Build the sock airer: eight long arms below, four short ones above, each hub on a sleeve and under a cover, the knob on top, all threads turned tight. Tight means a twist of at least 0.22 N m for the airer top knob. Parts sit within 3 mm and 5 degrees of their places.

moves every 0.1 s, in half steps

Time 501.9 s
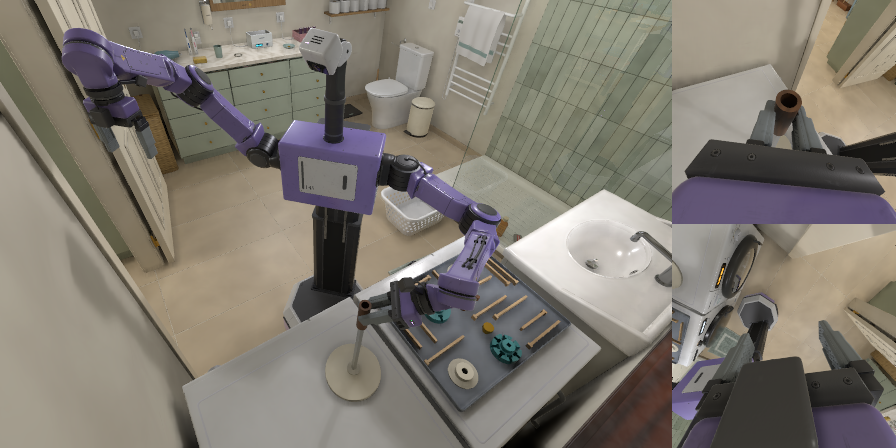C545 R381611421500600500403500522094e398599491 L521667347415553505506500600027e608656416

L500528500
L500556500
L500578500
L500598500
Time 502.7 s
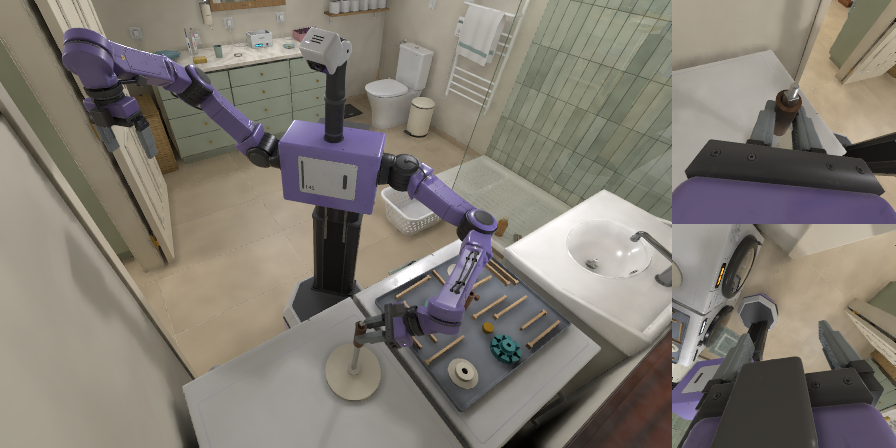C545 R381611421500600500403500522094e398598491 L521693347415553505506500600027e609664417

L500616500
L500616500
L502616499e487546500
L502616499
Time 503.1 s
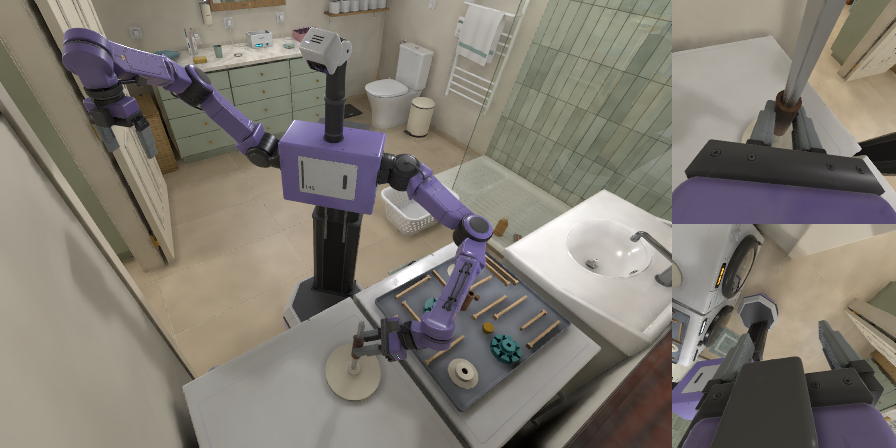C545 R381611421500600500403500522094e398598491 L521711347415553505507500600027e608670417

L500614500
L500602500
L500586500
L500566500
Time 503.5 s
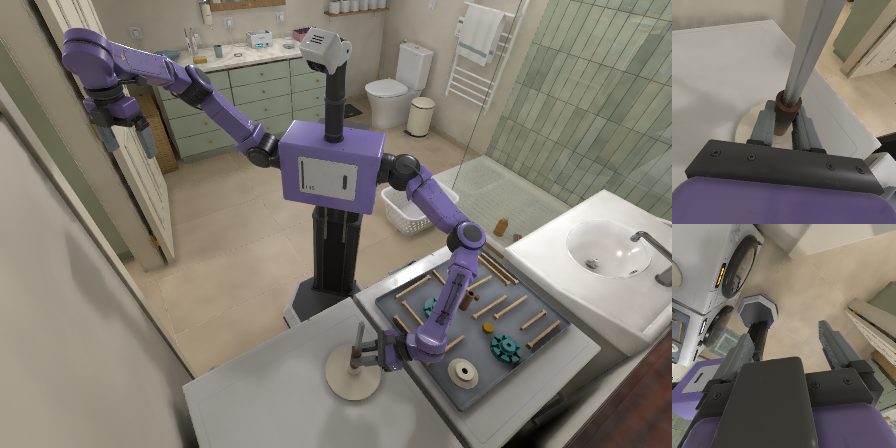C545 R381611421500600500403500522094e398598491 L521727347415553505507500600027e605676417

L500548500
L500534500
L500524500
hold
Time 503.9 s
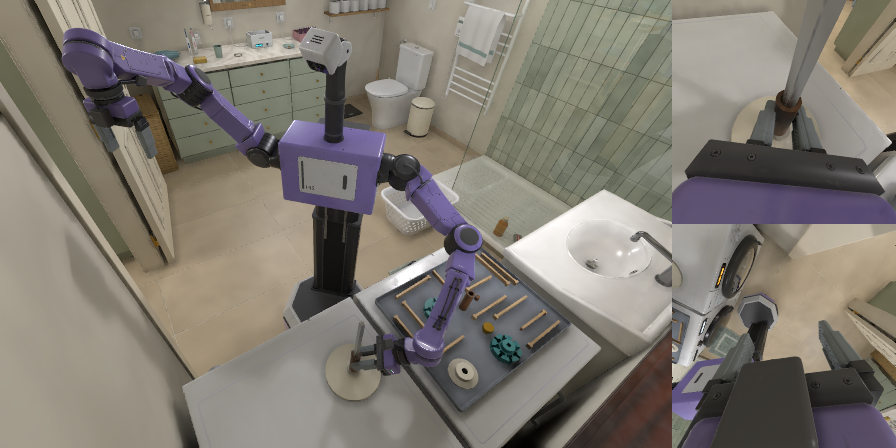C545 R381611421500600500403500522094e398598491 L521732347415553505506500600027e603679416

L500508500
hold
hold
L500504500500500500531
hold
